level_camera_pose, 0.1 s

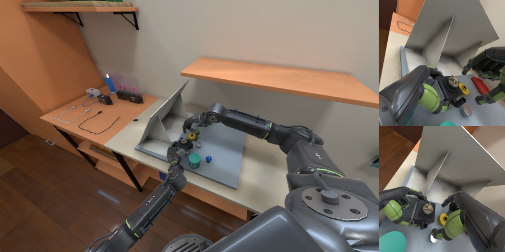R 5 493 468, -7 100 -1, -72 -4 69, 43, tips 15 7 124, 15 86 126, 6 43 74, -10 40 64, -21 39 58. L -36 553 434, 50 42 75, 83 -1 -55, 60, tips 15 -11 124, 24 -87 125, 6 -86 126, -10 -43 56, -22 -42 51. Base. Head -25 42. Camera 609, 0 67 74, 100 0 0
R501623367493600499428496569043t500500500i500500500m500500500r500500500l500500500 L491638358550542575583499445060t500500500i500500500m500500500r500500500l500500500 B500500500 E500500

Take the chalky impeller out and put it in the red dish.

R501622364477597498451490587043m500501499r500500501l500500501 L491638359550542575583499445046t505454486i498525496m500524495r500501500
